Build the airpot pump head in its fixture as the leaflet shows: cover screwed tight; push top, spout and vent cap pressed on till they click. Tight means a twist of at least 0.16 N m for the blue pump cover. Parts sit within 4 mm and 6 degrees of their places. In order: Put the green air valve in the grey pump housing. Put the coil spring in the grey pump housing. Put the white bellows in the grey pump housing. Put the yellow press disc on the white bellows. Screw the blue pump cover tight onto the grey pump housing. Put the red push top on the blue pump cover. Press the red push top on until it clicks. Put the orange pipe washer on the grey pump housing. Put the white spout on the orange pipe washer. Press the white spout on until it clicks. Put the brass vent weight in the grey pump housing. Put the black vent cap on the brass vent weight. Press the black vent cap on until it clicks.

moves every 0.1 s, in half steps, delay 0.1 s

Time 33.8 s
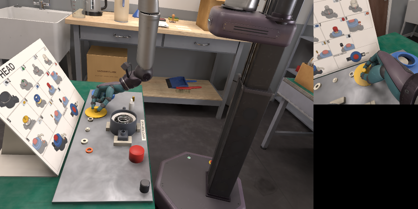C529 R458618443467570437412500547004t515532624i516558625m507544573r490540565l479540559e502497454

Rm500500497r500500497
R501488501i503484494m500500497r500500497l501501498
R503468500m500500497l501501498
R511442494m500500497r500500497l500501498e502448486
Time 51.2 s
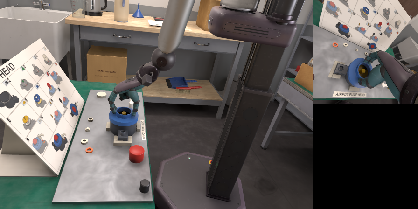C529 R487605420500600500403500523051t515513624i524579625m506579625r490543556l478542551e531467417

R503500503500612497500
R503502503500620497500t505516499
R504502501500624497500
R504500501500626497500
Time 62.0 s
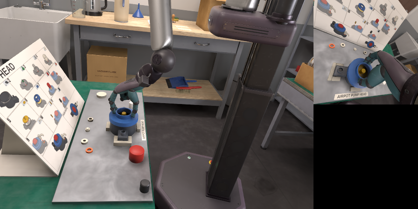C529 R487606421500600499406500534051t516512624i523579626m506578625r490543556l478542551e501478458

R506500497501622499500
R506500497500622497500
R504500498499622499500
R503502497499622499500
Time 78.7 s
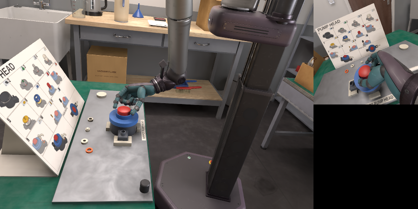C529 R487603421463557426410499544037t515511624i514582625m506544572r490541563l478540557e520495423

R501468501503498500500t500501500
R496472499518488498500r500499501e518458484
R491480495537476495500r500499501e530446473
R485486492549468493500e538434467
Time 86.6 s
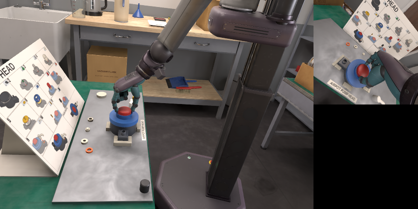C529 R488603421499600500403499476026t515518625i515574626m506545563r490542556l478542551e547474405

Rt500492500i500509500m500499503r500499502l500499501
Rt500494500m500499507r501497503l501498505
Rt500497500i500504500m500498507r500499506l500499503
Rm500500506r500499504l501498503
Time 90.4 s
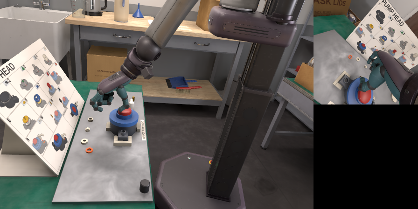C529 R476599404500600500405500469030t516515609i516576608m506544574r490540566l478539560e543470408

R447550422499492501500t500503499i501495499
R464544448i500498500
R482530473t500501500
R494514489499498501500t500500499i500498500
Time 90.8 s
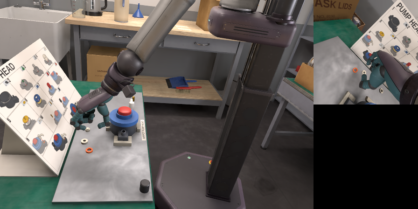C529 R466607389500600500406500465021t516521606i517570607m506544574r490540566l478539560e537481410

Rt500507498i501492497m500500498r500501498l501500498
Rt500501500i500501500m500500501r500500501l501500500
Rm500500501r500500501
R501498501500500500500i499504501
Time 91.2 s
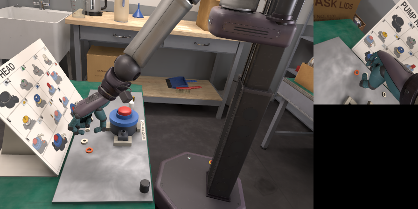C529 R465609388500600500407500464014t516525605i518566606m506543573r490540565l479539559e536484410

Ri500501500
hold
R503510500
R503530500
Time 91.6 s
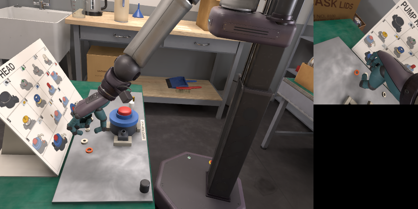C529 R465610388500600500407500464019t516523606i517570607m506544574r490540566l479539560e536484410

R503552500
R503568500
R503566500500500500500
R503554503
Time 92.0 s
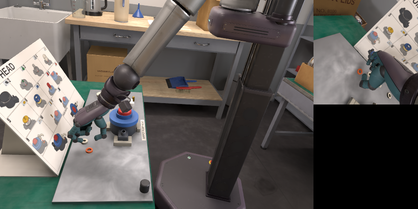C529 R465618387500600500407500464019t516523606i517570607m506544574r490540566l479539560e536490410

R503540503
R503530503
R501520501
R501512501
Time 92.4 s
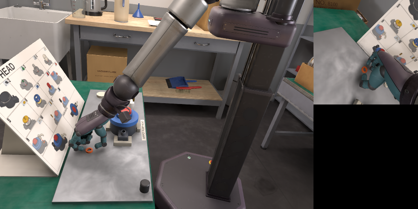C529 R465625387500600500407500464019t516523606i517570607m506544574r490540566l479539560e536499410

hold
hold
hold
Rt501505500i500495500
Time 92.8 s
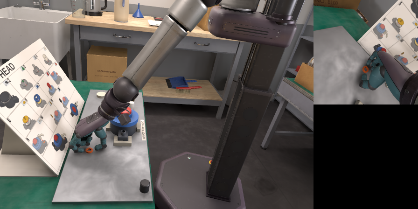C529 R465626387500600500407500464019t516523606i517570607m506544574r490540566l479539560e536500410

hold
hold
Ri500495500
Rt500501500
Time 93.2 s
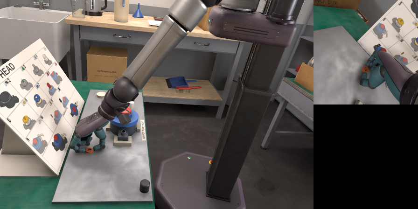C529 R465626387500600500407500464012t517528606i517566607m506544574r490540566l479539560e536500410

Rt500502500i500495500
Rt500503500i500495500
Rt500499500i500499500
Rt500502499i500498498m500500498r500500498l500500498
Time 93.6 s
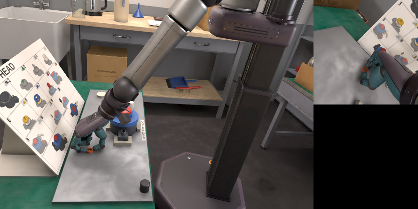C529 R465626387500600500407500464008t517529607i518562608m506544574r490540566l479539560e536500410

Rm500500497r500500497
R501496501t501504499i501497499m500500497r500500497l500500497
R501490501m500500497r500500497
R501484501t500502499m500500497r500500497l500500498
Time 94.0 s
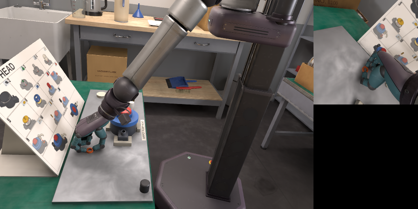C529 R465626387500600500407500464008t518530606i518562608m506544571r490540563l479539557e536500410

R501476501m500500497l500501498
R503466503
R508448515t500502499i500495498m500500498r500501498l500501498
R516432533500502500500
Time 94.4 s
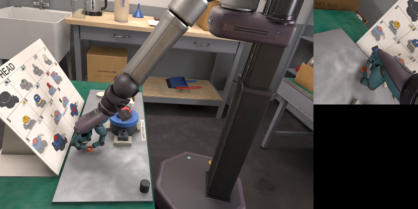C529 R465622388500600500407500464007t518531606i518562608m506544568r490540561l478540555e536497410

R527418560
R538414583500504500500i501496499r500501500
R546420604500504500500l501500501e513406504
R549430615500506500500i501496498
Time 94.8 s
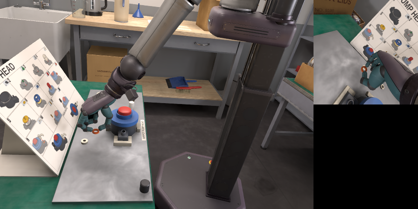C529 R469610397500600500406500465007t518531607i518562609m506544567r490541559l478541554e537483409

R553444623501506499500
R554458628501506499500
R556474632501506499500l500500499e489474515
R556492632500506500500e484500512
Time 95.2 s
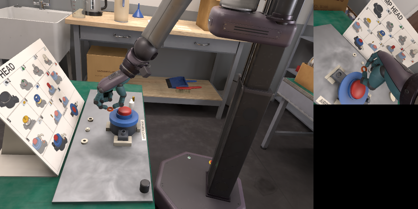C529 R477601417500600500405500468007t518531607i518562608m506544567r490542560l479541554e538472411

R553522621500506500500e478536507
R545548603e471564506
R532562572500504500500l500500501e473574503
R519560542m500500501r500500501e484572499
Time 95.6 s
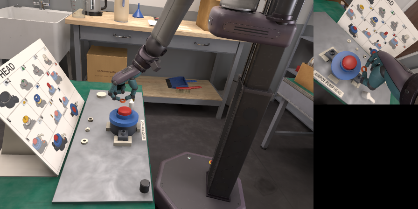C529 R485605436500600500404500471007t518531607i518562608m506544567r490542559l479541553e535475413

R509542519
hold
hold
hold
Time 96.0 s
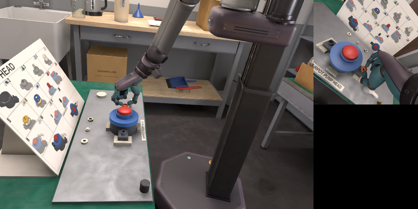C529 R486611440500600500404500472007t518531607i518562608m506544568r490542560l478541554e532484413

hold
R499504501
R497508503497500500500
R497514503
R500518503
R501520501
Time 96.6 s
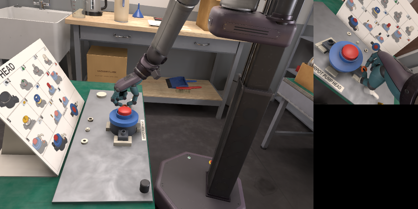C529 R485613440500600499404500472007t518531607i518562608m506544568r490542560l478541554e531485413

R501520501
R501520501
R501518501
R501512501
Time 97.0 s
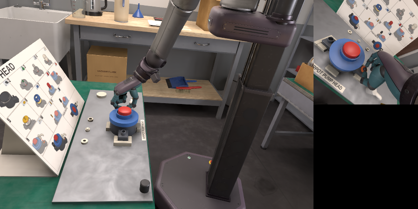C529 R485616440500600499404500472007t518531607i518562608m506544568r490542560l478541554e531489413

hold
hold
hold
Rt499501499i500497499
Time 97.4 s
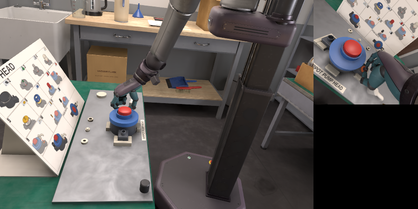C529 R485618440500600499404500472007t518531607i518562608m506544568r490542560l478541554e531490414

Rt500501500i500499500
Rt500499500i500501500
Rt500496500i500503500
Rt500494500i500506500
Rt499494500i499508499m500500503r500500502l500500502
Rm500500505
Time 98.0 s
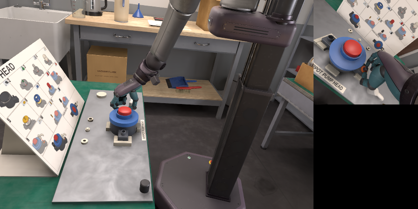C529 R485618440500600499404500472012t518527607i518565608m506544568r490542560l478541554e531490414

Rm500500505
R501494501r500500502l500500502
R501474501m500500502
R501452501r499500502
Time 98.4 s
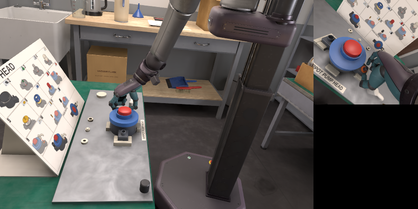C529 R485618440500600499404500472019t517523607i517570607m506543573r490542563l478541557e531490413

R501438501e506440500
R503438503r500499501l500499501e508440500
R501456501r500499501e510462498
R501476501e507480498
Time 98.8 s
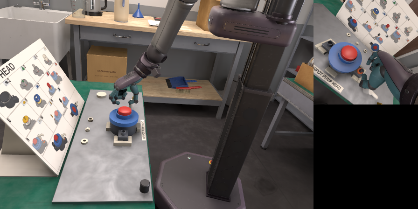C529 R485610440500600499404500472019t517523607i517571607m506543574r490541565l478540558e531482414

Rr500499501l501500501e503494500
hold
Rl501499501
hold
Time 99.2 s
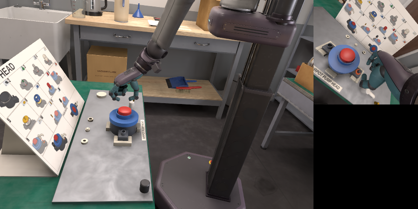C529 R485607440500600499404500472019t517523607i517571607m506543574r490540566l479540559e532479414

Rt500500501i500501503m500500501
Rt501495508i500508511m499501512
Rt501483516i501521517m498514534
Rt500471515i502526513m499537546
Rt501472508i507524505m501557536
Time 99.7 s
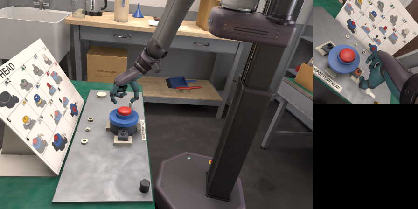C529 R485607440500600499404500472041t518512620i517587623m505549600r490540566l479539560e532479414

Rt498482501m502548516
Rt498492498i504506499m501528502
hold
hold
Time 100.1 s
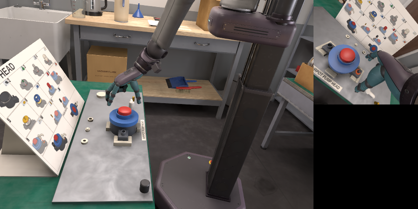C529 R485607440500600499404500472096t516489623i523606624m506604626r490540566l479539560e532479414

Rm500501500
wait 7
R510498522499506499500t499506502i500497501m500497500
R519500544496512499500t499518502i500488501m500488500
R529502572491520498500i500487501
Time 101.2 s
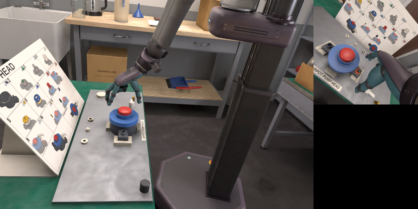C529 R486607441500600499404500473096t515491624i523604625m506604625r490540566l479539560e532479414

R535508586490526499500i500489500m500488500e462524527
R532512581490524499500t500509500i500489500m500488500e463534529
R524516563493520499500t500512500i500489500m500488500
R516512539t500512500i500489500m500488500
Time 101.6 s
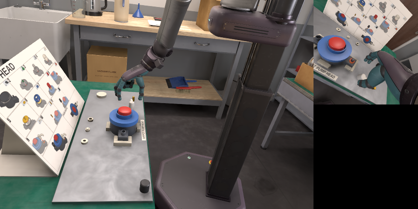C529 R491608454501600493401500486063t515509625i523587626m506587625r490540566l479539560e526482418

R508506518t500510500i500489500m500488500
Rt501501500i500499500m500498500
Rt501510498i500494499m500494499r500501498l500501498
Rt500501499i500497499m500498499r500501500l500500499
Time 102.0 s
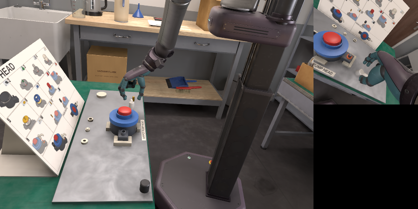C529 R492610457501600492401500490044t515519625i523577626m506577625r490540566l479539560e523485420

Rt501511498i500491499m500492499r500500499l500500499
Rt500498500i500501500m501500500r500500501l500500501
R501506501496500502500t500509499i500497500m500496500r500500499l500500499
R502520504490502502500t499495501i500501501m500501501r500500501l500500501
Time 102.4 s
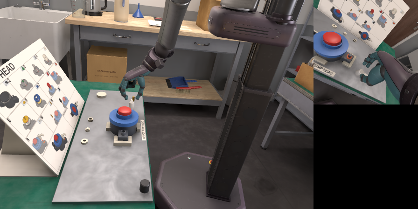C529 R492610457501600492401500490032t516525623i523572625m506572625r490540565l478539559e524485420

R502534504487502502500
R502544504
R503538503
R503524503
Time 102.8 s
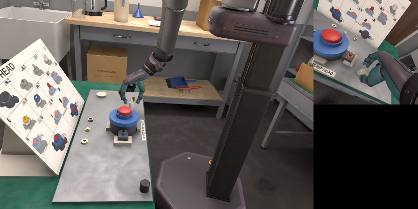C529 R492615457500599487400499490035t515522624i523572626m506572625r490540566l478539560e521490423

hold
hold
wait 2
Rt500505500i500494500m500495500
hold
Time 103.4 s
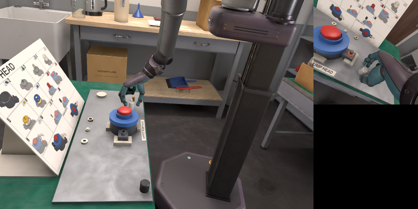C529 R492617457500599487400499490036t515521624i523572626m506572625r490540566l478539560e520493423

Rt500505500i500494500m500495500
Rt500504500i500494500m500495500
Rt500504500i500494500m500495500
Rt500504500i500494500m500495500
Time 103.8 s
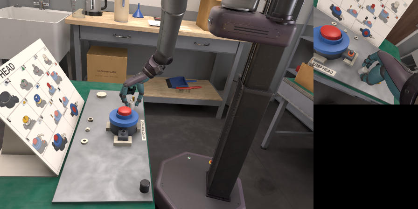C529 R492617457500599487400499490023t515527624i523565626m506566626r490540566l478539560e520493423

Rt500504500i500493500m500494500
Rt500499500i500499499m500495500
Rt500501500i500497499m500499500
Rt501509498i499494498m500498498r500500499l501500499
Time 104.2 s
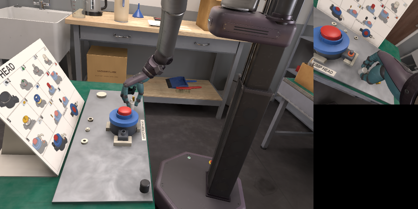C529 R492617457500599487400499490017t515528625i524560626m506560626r490540566l478539560e520493423

Rt501516496i499491498m500495497r500500497l501500497
Rt501514496
R501490501i498491497r500500497l501500497
R501476501m500494498r500500497l501500497e507482490
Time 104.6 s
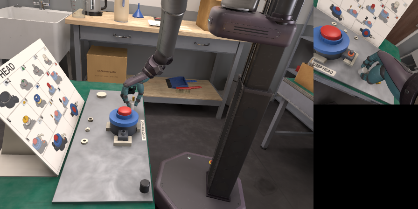C529 R492617457500599487400499490014t514530624i525559626m506560625r490540564l479539557e520493423

R500462497501500501500t502513497e512466487
R498456487503500500500r500500497l500500498
R493452469506500500500r500500497l500500498
R486446447511500499500
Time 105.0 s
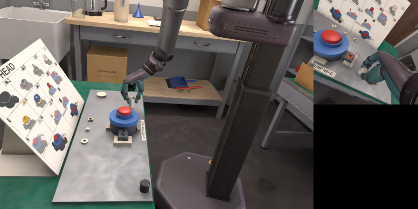C529 R491613456500599487400499490014t514530625i524559626m506560625r490540561l479539554e521489422

R482444427516500501500t503514496r500501498l500501498
R480450417517500499500e579426445
R482466424516500501500e573452453
R486488441511500499500r499501499l500501499e554480465
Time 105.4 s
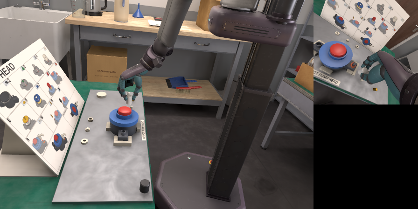C529 R489605447500600494400499490014t514530625i524559626m506560625r490541558l479540552e530477416

R491502465507500501500
hold
Rr500501499l500501499
R500500500
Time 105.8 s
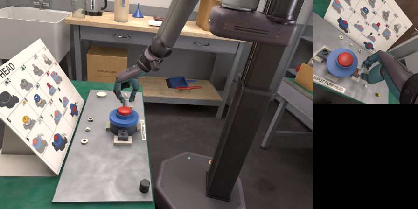C529 R487604439500600500400500490014t515530625i524559626m506560625r490541557l478541551e537475411

hold
hold
R500502500500508500500
R499506501499514501500
R499512501499514501500
